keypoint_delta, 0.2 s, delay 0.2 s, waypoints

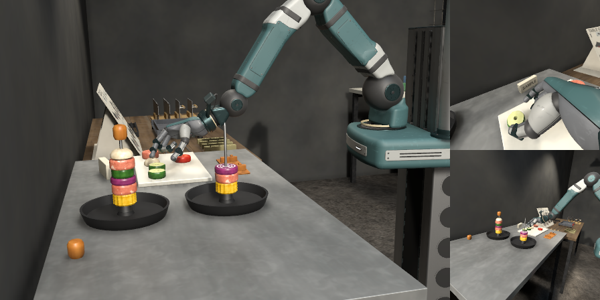R -167 284 1266, -42 64 -64, -84 0 55, 37, tips 16 11 125, 15 83 125, 6 43 74. Base. Camera 1200, -1 21 98, 100 3 0

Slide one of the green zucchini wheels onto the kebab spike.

R499501503503499498496499503t500500500i500500500m500500499
